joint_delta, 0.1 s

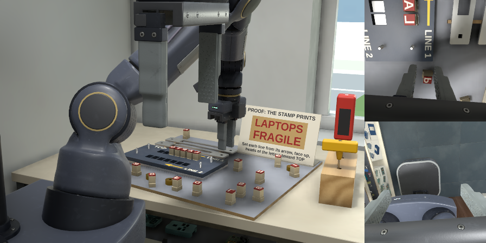R joints -24 11 13 90 -18 92 38, 365 -98 337, 0 0 -100, 0 -100 0, 110. L joints 22 37 -80 97 44 59 56, 154 618 76, -1 0 -100, 24 97 0, 27. Torso joints 530. Base. Camera 553 -505 427, -41 88 -24, 90 43 1

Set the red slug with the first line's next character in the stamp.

R500499500502501499500500 L475519508487511500527500 B500500500
